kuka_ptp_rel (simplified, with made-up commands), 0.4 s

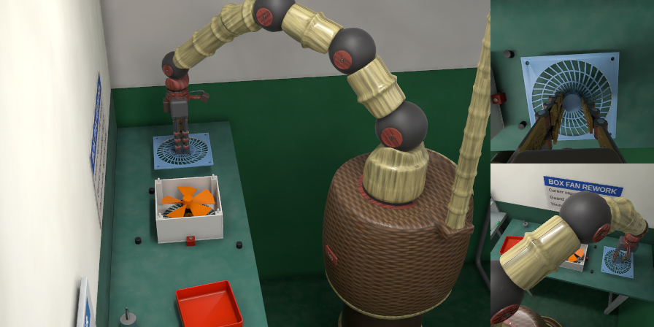R joints 55 42 23 68 0 48 -39, 437 -572 74, -1 2 -100, -27 -96 -2, 35. Torso joints 250. Base. Camera 962 1227 1344, -31 -75 -59, -92 38 0

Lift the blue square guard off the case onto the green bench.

PTP_REL {A1 0.67, A2 3.61, A3 0.42, A4 -2.25, A5 -0.04, A6 -1.83, A7 -0.63}
GRIP(29.8)
